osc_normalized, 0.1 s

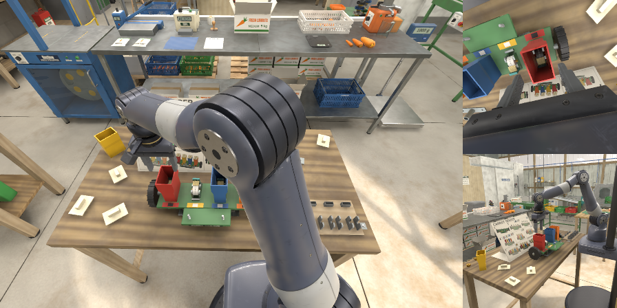R 391 378 210, 0 -1 -100, -1 100 -1, 64. Base. Camera 18 157 715, 65 2 -76, 4 -100 0

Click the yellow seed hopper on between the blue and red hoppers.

[0.000, 0.000, 0.000, 0.000, 0.000, 0.000, -0.17, 0.000, 0.000, 0.000]
